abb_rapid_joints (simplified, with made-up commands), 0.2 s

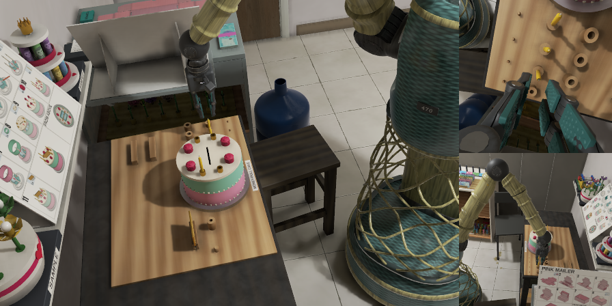R joints 151 6 -43 121 26 -37 68, 498 -572 106, 0 0 -100, 76 -65 0, 23. Torso joints 522. Camera 1337 366 1104, -50 -52 -69, -64 76 -11
MoveAbsJ [151.5,5.9,-43.3,120.8,25.7,-37.0,68.0], v10, fine, tool0;
g_MoveTo 23.3;
Set_torso [521.9];

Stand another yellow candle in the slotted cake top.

MoveAbsJ [150.9,6.5,-42.9,120.9,26.0,-36.1,67.9], v50, fine, tool0;
